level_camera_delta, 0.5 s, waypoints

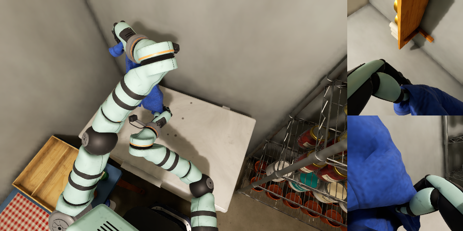R -105 634 381, -24 50 84, 95 -4 30, 0, tips 13 32 106, 17 42 105, 7 41 106. L -176 345 436, -45 75 49, 50 67 -55, 0, tips 11 -30 105, 18 -41 105, 4 -42 106. Base. Camera 966, -7 88 48, 100 8 0

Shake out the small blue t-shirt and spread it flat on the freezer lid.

R547477470490491477500t502523490i499486493m498491495 L490508495497529500501t504475490i498515493m500508495 B500500500
